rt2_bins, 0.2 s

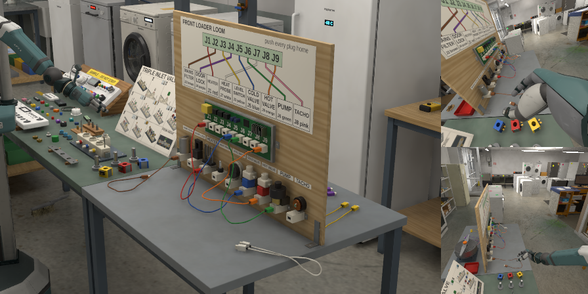R 414 553 269, -13 80 -58, 99 8 -11, 19, tips 15 23 124, 15 70 125, 7 44 74. Base. Camera 2988 302 995, -91 26 -33, 27 96 -1

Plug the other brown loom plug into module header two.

0 137 131 112 129 125 127 205 128 128 128 128 128 128 128 128 128 128 128 128
